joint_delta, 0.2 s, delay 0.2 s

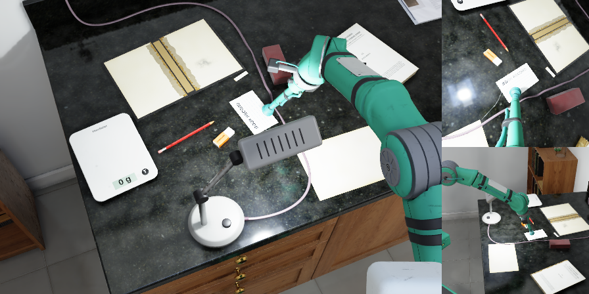R joints -36 33 16 72 11 52 65, 584 498 38, 5 40 -92, 85 47 25, 40. Torso joints 577. Camera -166 284 1157, 46 22 -86, 40 -92 -2

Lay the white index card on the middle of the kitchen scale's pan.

R491529508483515473505460
